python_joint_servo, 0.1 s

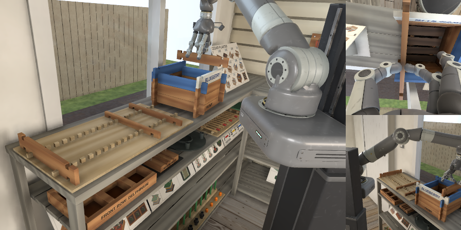R joints 72 49 -18 51 -16 98 -170, 177 -700 253, 0 0 -100, 59 81 0, 5, tips 0 -16 159, 30 95 176, 0 13 160, -30 103 174. Torso joints 790. Base. Camera 434 618 448, -9 -92 -39, -100 7 6
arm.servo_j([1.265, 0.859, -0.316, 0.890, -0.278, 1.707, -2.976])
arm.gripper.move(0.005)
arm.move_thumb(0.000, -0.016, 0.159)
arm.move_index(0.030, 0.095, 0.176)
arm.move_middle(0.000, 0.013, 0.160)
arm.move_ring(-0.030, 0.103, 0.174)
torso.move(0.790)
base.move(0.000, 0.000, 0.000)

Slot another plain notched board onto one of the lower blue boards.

arm.servo_j([1.255, 0.858, -0.335, 0.902, -0.260, 1.696, -2.979])
arm.gripper.move(0.000)
arm.move_thumb(0.000, -0.010, 0.155)
arm.move_middle(0.000, 0.003, 0.155)
arm.move_ring(-0.030, 0.107, 0.170)
